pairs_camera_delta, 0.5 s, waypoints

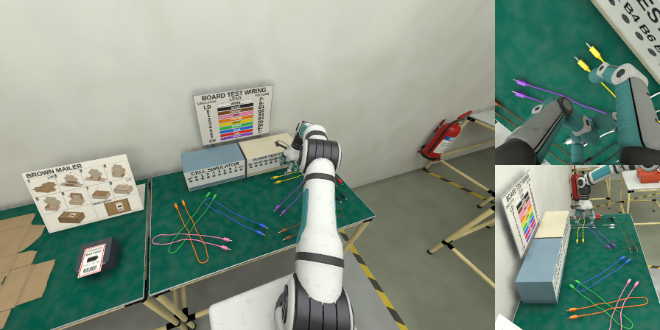R 211 19 1082, -24 74 63, 96 6 28, 39, tips 0 28 100, 36 -12 146, 16 22 109, -16 22 108, -37 -12 147. Base. Camera 1732, 0 -73 -68

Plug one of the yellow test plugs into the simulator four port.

position x=-5 y=+48 z=+68 rotation rx=-1.4 ry=-4.7 rz=+4.8 thumb thumb_x=+0 thumb_y=+0 thumb_z=-1 index index_x=+0 index_y=+0 index_z=+0 middle middle_x=+0 middle_y=+0 middle_z=+0 ring ring_x=+1 ring_y=+0 ring_z=+0 little little_x=+0 little_y=+0 little_z=+0 | base forward=+0 left=+0 turn_left=+0.0
